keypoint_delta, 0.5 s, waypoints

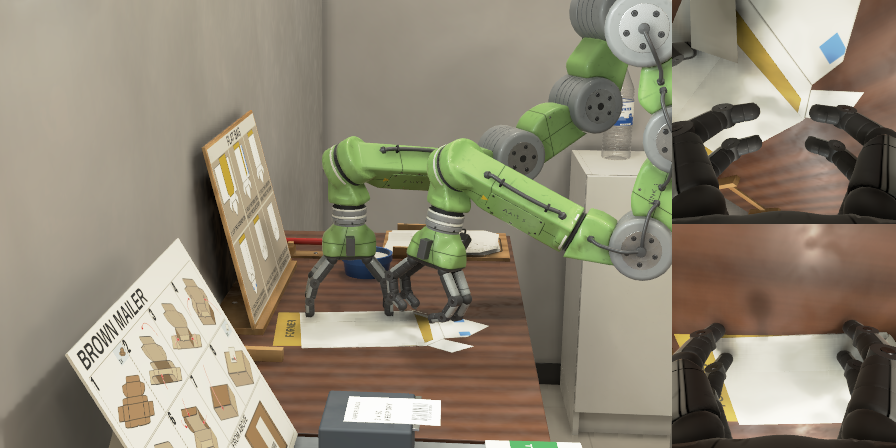R 22 602 1864, 0 100 -1, 100 0 4, 120, tips 19 -68 146, 18 68 146, -18 68 147, -18 -68 147. L 140 577 1732, -20 98 -1, 77 15 -62, 44, tips 18 30 130, 18 -30 130, -18 -30 131, -18 30 130. Base. Camera 617, 0 24 97, 100 0 0

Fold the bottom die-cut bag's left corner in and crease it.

R501504500506500501497499500t500500500i500500500m500494502r500504500 L540523460515498492515508479t500500501i500500500m500500500r500500500 B500500500
